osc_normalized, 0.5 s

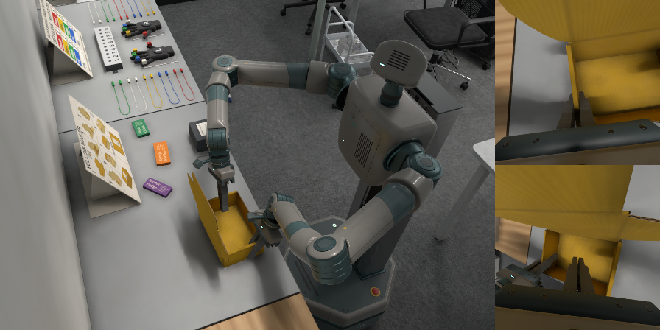R 595 -46 125, 6 42 -90, 7 -91 -42, 3. L 551 106 24, 38 2 -92, 6 -100 1, 10. Base. Camera 916 844 1427, -27 -60 -75, -93 37 4

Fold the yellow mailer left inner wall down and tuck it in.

[-0.003, 0.663, -0.069, 0.038, 0.021, 0.002, 1.00, 0.000, 0.000, 0.000, 0.000, 0.000, 0.000, 0.87, 0.000, 0.000, 0.000]
